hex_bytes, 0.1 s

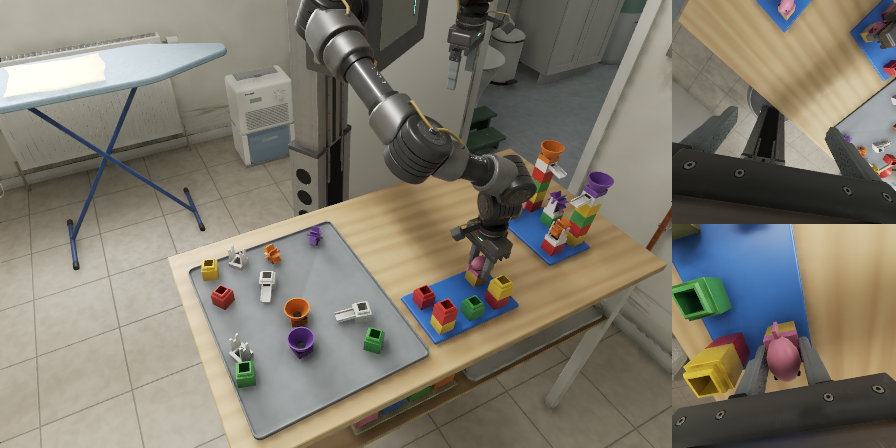R 361 889 810, 0 100 0, -45 0 90, 37. L 315 542 1140, 0 100 0, -53 0 -85, 110. Base. Camera 953, 0 68 74, 100 -1 0

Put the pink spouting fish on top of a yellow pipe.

8008008008008008008B5800800800800800800000800800800
